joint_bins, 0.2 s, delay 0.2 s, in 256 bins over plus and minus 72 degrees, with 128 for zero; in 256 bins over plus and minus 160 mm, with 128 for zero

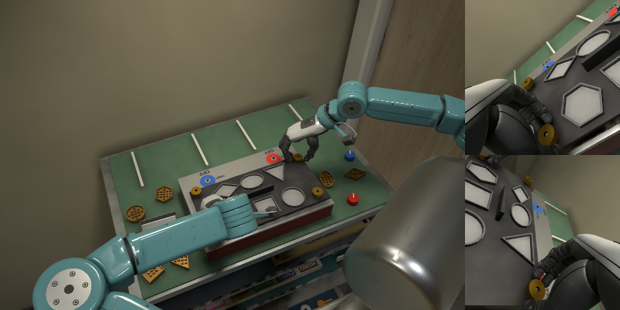R joints 112 36 -94 90 100 -55 -4, 592 -89 935, 0 0 -100, 53 85 0, 29, tips 15 25 124, 24 69 125, 6 68 125. L joints 128 51 -105 138 66 -86 97, 465 188 934, 0 0 -100, -99 -16 0, 28, tips 16 -25 124, 24 -69 125, 6 -68 125. Torso joints 187. Base. Camera 14 309 1683, 64 -23 -73, -37 -93 -3

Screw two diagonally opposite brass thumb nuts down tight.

125 112 135 98 138 99 81 76 128 128 128 128 128 128 128 128 128 134 113 119 114 149 121 162 74 128 128 128 128 128 128 128 128 128 128 128 128 128
